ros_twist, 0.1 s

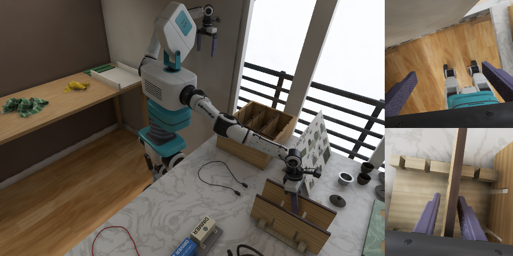R 75 -889 85, 7 -32 -94, -98 -21 0, 34. L 429 96 434, 0 0 -100, 0 -100 0, 128. Base. Camera -735 -1066 982, 55 60 -59, 75 -66 4

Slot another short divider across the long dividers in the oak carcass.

right_twist: {linear: {x: 0.000, y: 0.000, z: 0.000}, angular: {x: 0.00, y: 0.00, z: 0.00}}
right_gripper: {position: 0.000}
left_twist: {linear: {x: 0.000, y: 0.000, z: 0.000}, angular: {x: 0.00, y: 0.00, z: 0.00}}
left_gripper: {position: 0.128}
cmd_vel: {linear: {x: 0.000, y: 0.000}, angular: {z: 0.00}}
